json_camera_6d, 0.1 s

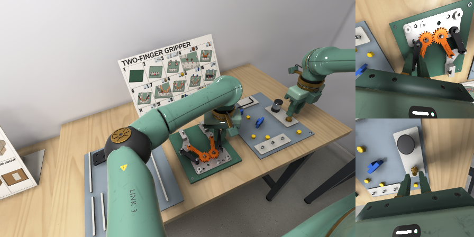R 445 -26 654, 10 68 72, 92 -34 19, 23. L 148 67 609, 9 69 72, -99 0 13, 13. Base. Camera 556, -10 -69 -72
{"right": {"position": [0.445, -0.026, 0.654], "rotation": [-0.376, -0.646, 0.664, 0.921, -0.337, 0.194], "gripper": 0.023}, "left": {"position": [0.148, 0.067, 0.609], "rotation": [-0.093, 0.727, -0.680, -0.991, -0.004, 0.132], "gripper": 0.013}, "base": [0.000, 0.000, 0.000]}

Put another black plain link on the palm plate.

{"right": {"position": [0.444, -0.026, 0.654], "rotation": [-0.376, -0.646, 0.664, 0.921, -0.336, 0.195], "gripper": 0.023}, "left": {"position": [0.156, 0.070, 0.613], "rotation": [-0.055, 0.729, -0.682, -0.993, 0.031, 0.114], "gripper": 0.000}, "base": [0.000, 0.000, 0.000]}
